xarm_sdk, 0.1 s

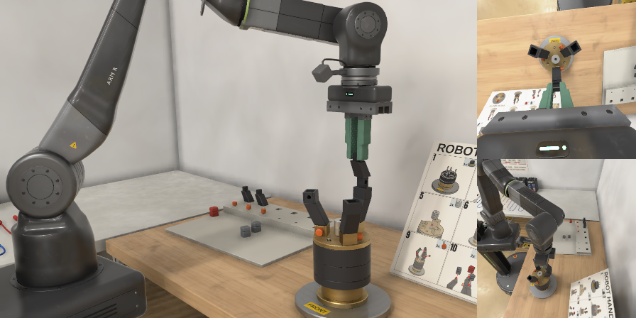R 448 -410 282, -4 0 -100, 17 98 0, 13. Base. Camera -394 -896 466, 72 67 -19, 67 -74 -4
arm.set_servo_cartesian([447.8, -410.0, 281.7, -179.8, -2.1, 169.9])
arm.set_gripper_position(100)
base.move(0.0, 0.0, 0.0)

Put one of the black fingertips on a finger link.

arm.set_servo_cartesian([448.4, -410.0, 276.9, -179.6, -2.0, 169.9])
arm.set_gripper_position(4)
base.move(-0.1, 0.0, 0.0)
